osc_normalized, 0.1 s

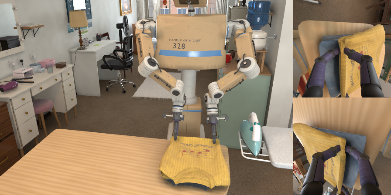R 351 -55 71, 50 -4 -86, -86 7 -50, 1, tips 0 -10 144, 0 8 144. L 370 156 73, 51 7 -86, 86 -8 51, 3, tips 0 10 144, 0 -9 144. Base. Camera 1628 -16 831, -92 -14 -37, -14 99 -3

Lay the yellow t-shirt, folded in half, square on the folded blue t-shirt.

[-0.016, 0.004, -0.001, 0.000, 0.000, 0.000, 1.00, 0.000, 0.000, 0.000, 0.000, 0.000, 0.000, -0.021, 0.000, -0.008, -0.001, 0.010, -0.001, 1.00, 0.000, 0.000, 0.000, 0.000, 0.000, 0.000, 0.000, 0.000, 0.000]
